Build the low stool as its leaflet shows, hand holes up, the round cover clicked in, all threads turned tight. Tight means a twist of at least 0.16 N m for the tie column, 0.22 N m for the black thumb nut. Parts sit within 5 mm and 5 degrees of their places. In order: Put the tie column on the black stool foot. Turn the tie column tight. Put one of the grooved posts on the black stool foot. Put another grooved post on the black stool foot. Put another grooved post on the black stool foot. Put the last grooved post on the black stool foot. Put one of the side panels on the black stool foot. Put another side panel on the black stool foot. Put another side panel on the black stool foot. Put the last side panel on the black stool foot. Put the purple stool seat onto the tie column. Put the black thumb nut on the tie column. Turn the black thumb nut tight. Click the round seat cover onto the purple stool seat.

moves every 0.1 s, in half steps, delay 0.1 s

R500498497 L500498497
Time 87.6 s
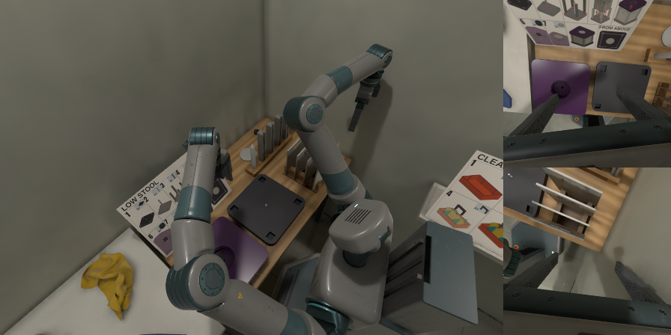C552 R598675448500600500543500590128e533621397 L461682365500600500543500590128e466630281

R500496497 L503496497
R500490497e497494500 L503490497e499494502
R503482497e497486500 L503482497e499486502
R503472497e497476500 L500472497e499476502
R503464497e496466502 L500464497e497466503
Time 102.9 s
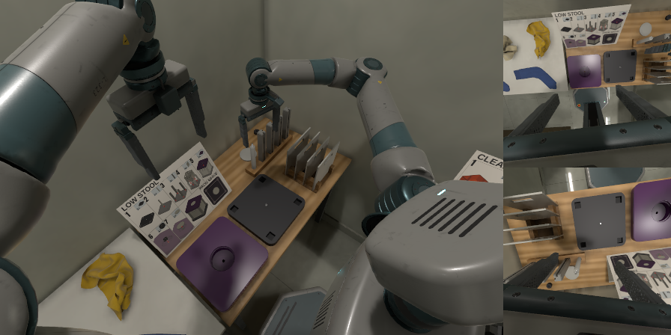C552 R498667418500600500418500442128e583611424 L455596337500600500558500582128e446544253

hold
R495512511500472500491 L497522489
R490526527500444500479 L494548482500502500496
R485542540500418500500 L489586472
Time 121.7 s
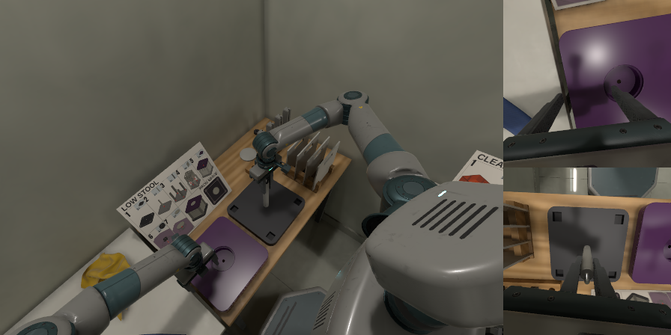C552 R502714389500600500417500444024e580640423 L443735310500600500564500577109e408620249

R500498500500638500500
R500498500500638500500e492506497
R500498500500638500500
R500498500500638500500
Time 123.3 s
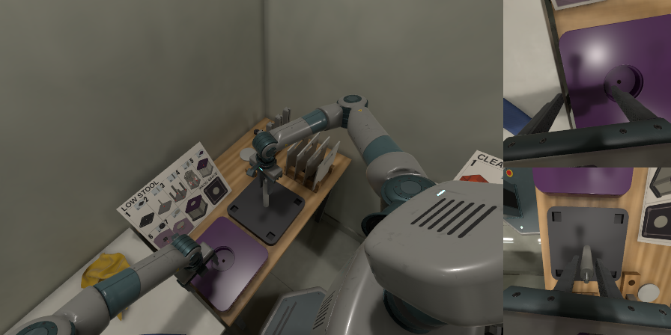C552 R502715390500600500430500572037e581643423 L443735310500600500564500577109e408620250

R502498497500430500500
R502498497500390500500e496488502
R499498497500366500500
R499496497500356500500
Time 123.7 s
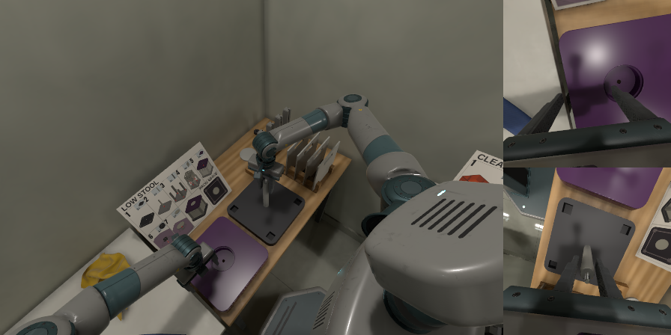C552 R502715390500600500405500530037e580642423 L443735310500600500564500577109e408620249

R499498497500352500500
R501498498500352500500e492484502
R501498498500352500500
R501496498500352500500
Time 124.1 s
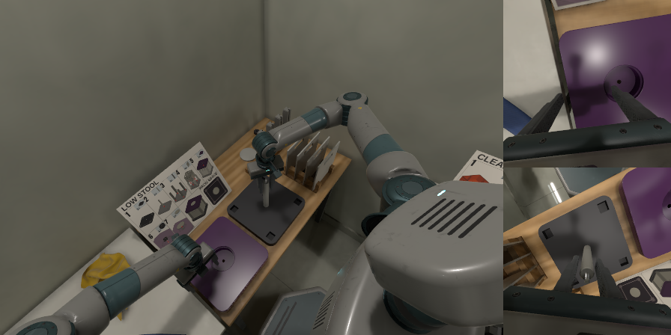C552 R502715390500600500409500459037e580640423 L443735310500600500564500577109e408620249

R502498497500350500500
R499496497500350500500
R499498497500352500500e496490502
R499498497500352500500
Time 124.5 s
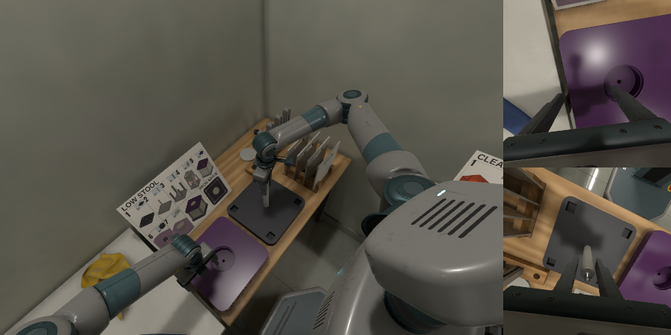C552 R502715390500600500479500402037e579638424 L443735310500600500564500577109e408620249

R501498498500352500500
R501496498498352499500e496488502
R501496498498352499500
R501498498498352499500
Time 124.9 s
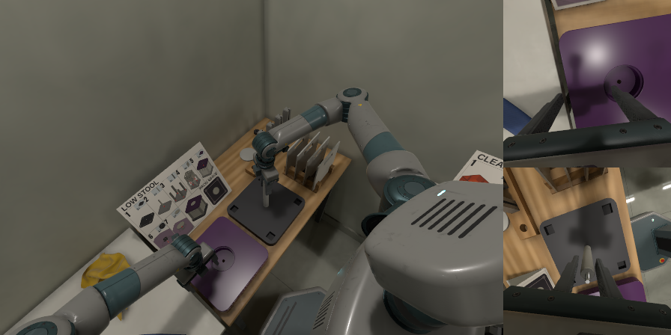C552 R502715390500600500558500419037e579636424 L443735310500600500564500577109e408620249

R499498497500352500500e496488502
R500498496500352500500
R500498496500350500500
R500498496500350500500
